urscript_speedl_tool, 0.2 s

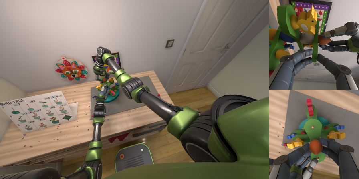R -269 574 538, 0 100 1, 78 0 63, 20, tips 0 -17 143, 12 19 146, -12 21 145. L -238 601 488, 17 0 98, 0 -100 0, 5, tips 0 12 144, 12 -10 146, -12 -10 145. Base. Camera 842, 0 80 60, 100 0 0

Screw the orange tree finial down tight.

speedl(in_tool([0.002, -0.003, 0.000, -0.02, 0.03, 0.34]), a=5) # right
rq_move(244) # right
set_thumb([0.000, 0.000, 0.000]) # right
set_index([0.000, 0.000, 0.000]) # right
set_middle([0.000, 0.000, 0.000]) # right
speedl(in_tool([0.003, 0.000, -0.006, 0.00, -0.06, 0.00]), a=5) # left
rq_move(255) # left
set_thumb([0.000, 0.000, 0.000]) # left
set_index([0.000, 0.000, 0.000]) # left
set_middle([0.000, 0.000, 0.000]) # left
set_base([0.000, 0.000, 0.00])
